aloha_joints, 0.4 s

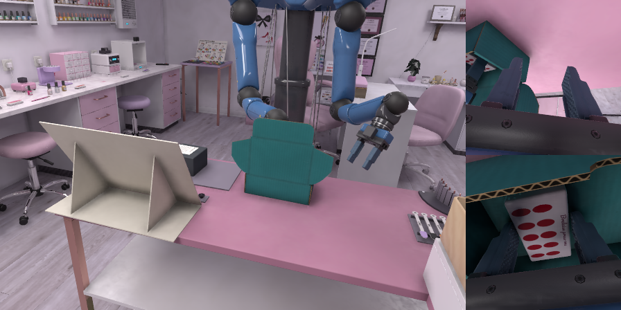R joints -30 18 79 -6 -87 32, 529 18 21, 21 0 -98, 4 100 0, 65. L joints 29 3 113 33 -102 -60, 485 303 130, 41 -38 -83, 67 74 -1, 50. Torso joints 708. Base. Camera 1536 164 546, -89 -25 -39, -28 96 4
[0.502, 0.053, 1.964, 0.574, -1.775, -1.044, 0.53, -0.528, 0.313, 1.379, -0.108, -1.515, 0.561, 0.69, 0.708, 0.000, 0.000, 0.000]

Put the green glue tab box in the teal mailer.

[0.502, 0.053, 1.965, 0.574, -1.775, -1.044, 0.53, -0.527, 0.316, 1.528, -0.118, -1.664, 0.550, 0.60, 0.708, 0.000, 0.000, 0.000]
